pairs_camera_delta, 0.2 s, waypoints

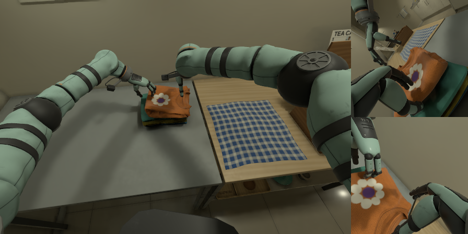R 19 -128 653, 2 63 78, -13 -77 62, 81, tips 13 -11 103, 18 89 104, 4 89 105. L -131 -101 703, 11 54 83, -99 9 7, 38, tips 13 -14 104, 18 -64 106, 3 -65 105. Base. Head 8 46. Camera 596, -1 -62 -78

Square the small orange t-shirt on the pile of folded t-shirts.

R: position x=+0 y=+0 z=+0 thumb thumb_x=+0 thumb_y=+0 thumb_z=+0 index index_x=+0 index_y=-1 index_z=+0 middle middle_x=+0 middle_y=-1 middle_z=+0 | L: position x=+0 y=+6 z=+9 rotation rx=+0.6 ry=-0.6 rz=-0.6 grip=-1 thumb thumb_x=+0 thumb_y=+0 thumb_z=+0 index index_x=+0 index_y=+0 index_z=+0 middle middle_x=+0 middle_y=+0 middle_z=+0 | base forward=+0 left=+0 turn_left=+0.0 | head pan=-0.1 tilt=+0.0
